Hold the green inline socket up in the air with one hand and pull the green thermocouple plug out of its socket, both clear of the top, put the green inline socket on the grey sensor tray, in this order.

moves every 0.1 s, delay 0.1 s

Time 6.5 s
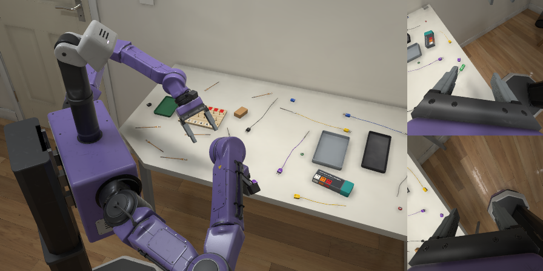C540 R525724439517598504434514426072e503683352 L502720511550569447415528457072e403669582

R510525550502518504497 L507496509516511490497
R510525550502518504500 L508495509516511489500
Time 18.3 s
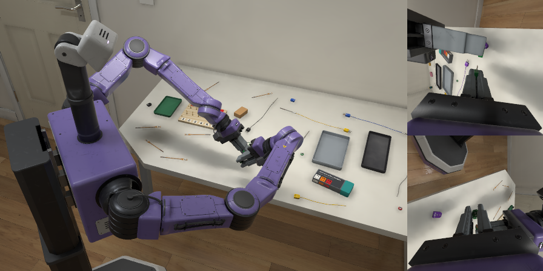C540 R532744502435571528435429528015e524704416 L541745516564571472435570528007e439669568

hold
hold
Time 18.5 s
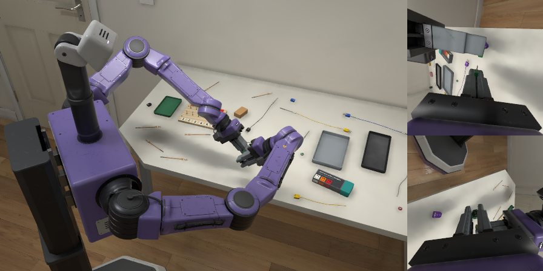C540 R532744502435571528435429528015e524704416 L541745516564571472435570528007e439669568

hold
hold
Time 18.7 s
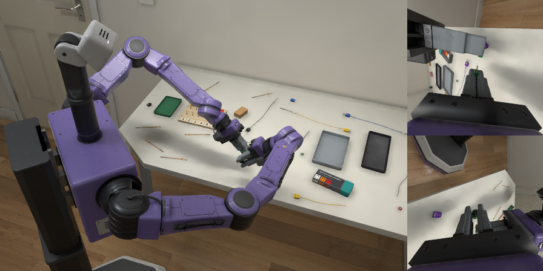C540 R532744502435571528435429528015e524704416 L541745516564571472435570528007e439669568

hold
hold
